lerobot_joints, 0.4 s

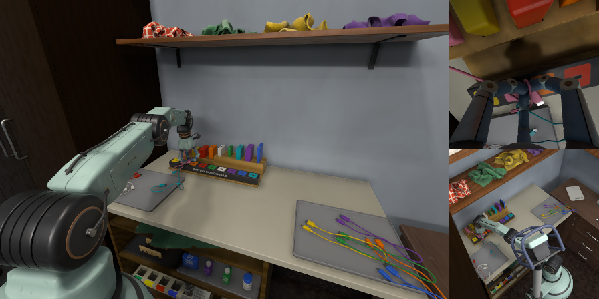R joints -16 71 28 -3 70 153, 703 197 50, 10 0 -99, -72 -69 -7, 3, tips 0 -2 132, 13 7 132, -11 6 131. Torso joints 309. Base. Camera -144 -360 551, 85 35 -40, 38 -93 0
{"j1.pos": -16.1, "j2.pos": 71.2, "j3.pos": 28.0, "j4.pos": -3.5, "j5.pos": 70.0, "j6.pos": 153.0, "grip.pos": 2, "thumb_x.pos": 0.0, "thumb_y.pos": -1.6, "thumb_z.pos": 131.9, "index_x.pos": 12.6, "index_y.pos": 7.2, "index_z.pos": 132.2, "middle_x.pos": -11.1, "middle_y.pos": 6.0, "middle_z.pos": 131.0, "t1.pos": 308.9, "forward.pos": 0.0, "left.pos": 0.0, "turn_left.pos": 0.0}

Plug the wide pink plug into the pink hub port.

{"j1.pos": -16.2, "j2.pos": 69.5, "j3.pos": 27.3, "j4.pos": -3.5, "j5.pos": 72.4, "j6.pos": 153.0, "grip.pos": 0, "thumb_x.pos": 0.0, "thumb_y.pos": 3.4, "thumb_z.pos": 128.9, "index_x.pos": 6.1, "index_y.pos": 3.4, "index_z.pos": 128.4, "middle_x.pos": -6.2, "middle_y.pos": 4.0, "middle_z.pos": 128.0, "t1.pos": 308.9, "forward.pos": 0.0, "left.pos": -0.1, "turn_left.pos": 0.0}
